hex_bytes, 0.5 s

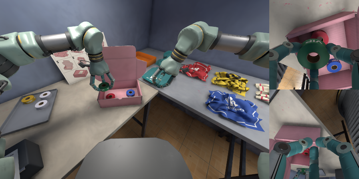R 122 296 374, -35 93 5, -35 -8 -93, 8, tips 0 -12 147, 10 6 147, -11 6 147. L -168 317 383, 0 100 0, -31 0 95, 50, tips 0 32 147, 30 -17 147, -28 -16 146. Base. Camera 1292, 0 67 74, 100 0 0

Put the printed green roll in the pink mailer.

80A7FC7FD800800800F138008008008008008008008008003DF6EE9C2815805A33C078008008008008008008057F2805800800800
